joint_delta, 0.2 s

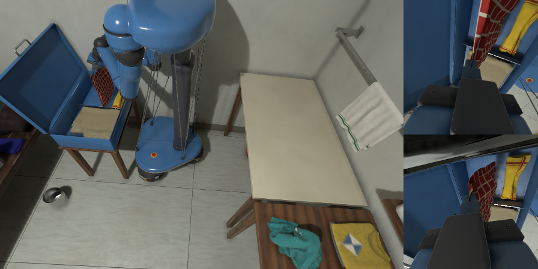R joints 16 -6 133 7 -100 78, 449 -292 334, 46 -1 -89, -89 2 -46, 3. L joints -51 17 104 -21 -102 -48, 453 -125 333, 46 -1 -89, -89 2 -46, 2. Torso joints 570. Base. Camera -172 939 1215, -7 -58 -81, -99 -2 10

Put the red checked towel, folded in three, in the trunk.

R503504479497510494502 L506507475511512503498 B500500500
